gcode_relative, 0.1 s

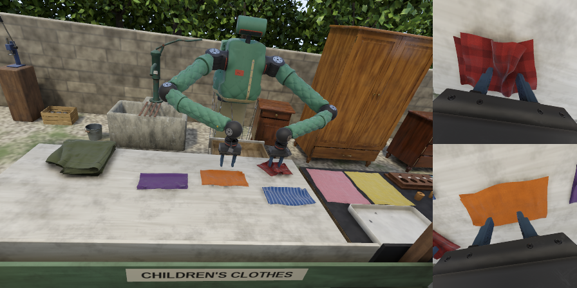R 871 -180 903, 0 -1 -100, 5 -100 1, 51. L 753 146 837, 0 0 -100, 3 -100 0, 50. Base. Camera 1838 -406 1565, -86 14 -48, 9 99 12

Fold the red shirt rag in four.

T1 G91 G1 X0.0 Y3.5 Z2.6 A0.0 B0.0 C3.6 S53.7
T2 G91 G1 X-0.2 Y-0.5 Z2.5 A0.0 B0.0 C0.0 S53.2
